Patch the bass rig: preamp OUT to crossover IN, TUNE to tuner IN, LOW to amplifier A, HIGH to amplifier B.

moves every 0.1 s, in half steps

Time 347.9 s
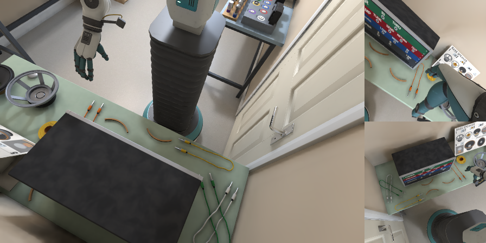C562 R433640378500600500464500407096t515488623i521606624m504606625r487607622l472604602e403546455

R503498500
B499498504
B496494513
B492487527
B487480540
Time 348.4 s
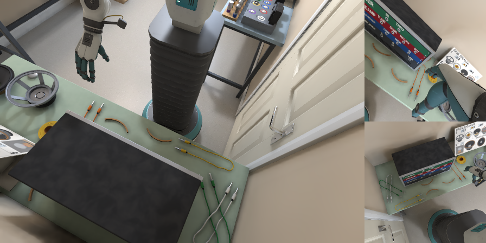C562 R434640376500600500469500405096t515488623i521606624m504606625r487607622l472604602e401546454

B484474552
B481469561
B480466568
B479464572
B479463574
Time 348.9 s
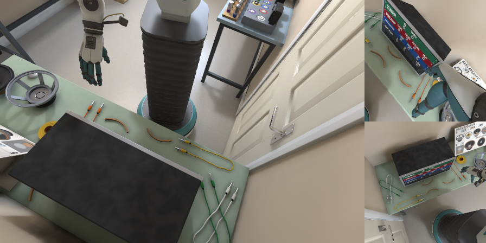C562 R439640373500600500491500400096t515488623i521606624m504606625r487607622l472604602e390546441

B479463573
B480466569
B482470561
B484474553
B488480541
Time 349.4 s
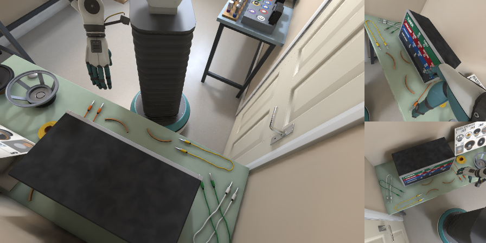C562 R445640370500600500513500401096t515488623i521606624m504606625r487607622l472604602e382546424

B492486528
B496493514
hold
hold
hold
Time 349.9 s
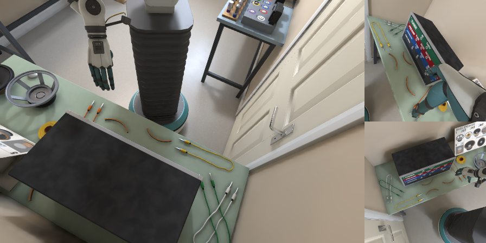C562 R447640369500600500517500401096t515488623i521606624m504606625r487607622l472604602e381545420

hold
hold
R500498500
hold
hold
